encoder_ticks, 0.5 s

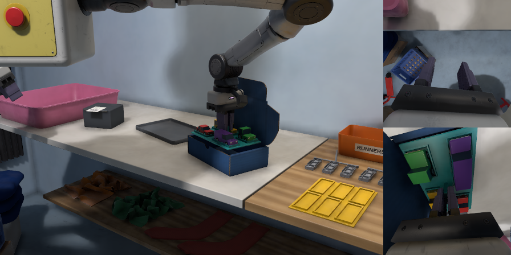R joints 71 87 -110 121 67 -59 6, 307 -449 111, 0 0 -100, -57 82 0, 7. L joints 52 65 -76 131 55 -62 23, 403 227 183, 30 -30 -91, -71 -71 0, 50. Torso joints 412. Base. Camera -795 -414 431, 96 5 -28, 5 -100 -1
2858,3034,802,3428,2808,1378,2119,7,2638,2787,1188,3543,2672,1345,2313,50,412,0,0,2048

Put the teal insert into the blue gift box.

2818,2971,751,3344,2772,1470,2135,0,2638,2787,1188,3543,2673,1345,2313,50,412,0,0,2048
